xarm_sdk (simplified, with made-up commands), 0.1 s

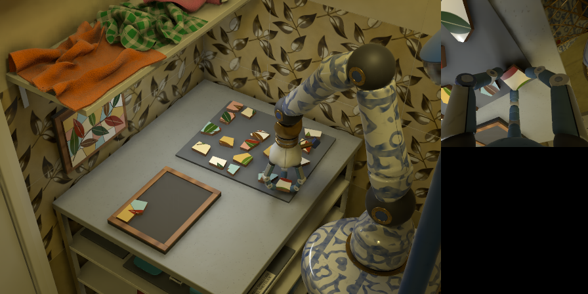R 371 -87 33, 0 -1 -100, -44 90 -1, 44, tips 0 -31 146, 26 14 146, -26 15 147. Base. Camera -162 1028 1206, 42 -63 -65, -84 -55 -1
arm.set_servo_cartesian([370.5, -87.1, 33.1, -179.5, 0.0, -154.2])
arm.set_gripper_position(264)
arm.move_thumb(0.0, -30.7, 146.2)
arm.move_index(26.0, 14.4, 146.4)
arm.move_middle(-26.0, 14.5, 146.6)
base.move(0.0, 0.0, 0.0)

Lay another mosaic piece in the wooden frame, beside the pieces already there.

arm.set_servo_cartesian([374.8, -83.1, 44.2, -179.6, 0.1, -157.4])
arm.set_gripper_position(174)
arm.move_thumb(0.0, -26.1, 144.9)
arm.move_index(18.6, 11.2, 144.2)
arm.move_middle(-18.5, 10.3, 144.3)
base.move(0.2, -0.1, 0.0)
